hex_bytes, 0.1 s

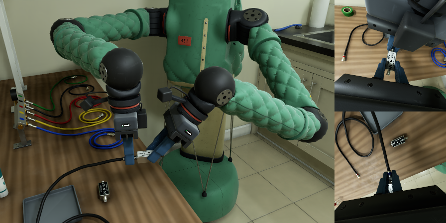R -93 399 558, 2 100 -9, -13 9 99, 10. L -38 393 565, -66 74 -11, -14 2 99, 24. Camera 534, -1 45 89, 100 1 0

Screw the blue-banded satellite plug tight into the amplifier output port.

8058067FE73A8107F9FEE7FE80E80D93C802916FF6
